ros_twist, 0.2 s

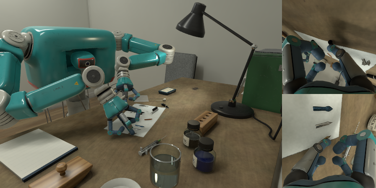R 558 -122 15, 52 24 -82, 79 -50 35, 9, tips 0 -3 125, 19 0 91, 0 19 91, -19 0 91. L 390 19 27, 54 -43 -72, -57 44 -69, 9, tips 0 3 125, 20 0 91, 0 -19 91, -19 0 91. Camera 930 -500 315, -63 72 -31, 75 66 -1

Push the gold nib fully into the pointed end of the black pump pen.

right_twist: {linear: {x: -0.005, y: 0.010, z: -0.005}, angular: {x: 0.00, y: 0.00, z: 0.00}}
right_gripper: {position: 0.007}
right_thumb: {thumb_x: 0.000, thumb_y: 0.006, thumb_z: -0.006}
right_index: {index_x: 0.000, index_y: 0.000, index_z: 0.000}
right_middle: {middle_x: 0.000, middle_y: 0.000, middle_z: 0.000}
right_ring: {ring_x: 0.000, ring_y: 0.000, ring_z: 0.000}
left_twist: {linear: {x: -0.046, y: -0.012, z: 0.012}, angular: {x: -0.01, y: -0.03, z: 0.00}}
left_gripper: {position: 0.006}
left_thumb: {thumb_x: 0.000, thumb_y: -0.008, thumb_z: -0.004}
left_index: {index_x: 0.000, index_y: 0.000, index_z: 0.000}
left_middle: {middle_x: 0.000, middle_y: 0.000, middle_z: 0.000}
left_ring: {ring_x: 0.000, ring_y: 0.000, ring_z: 0.000}
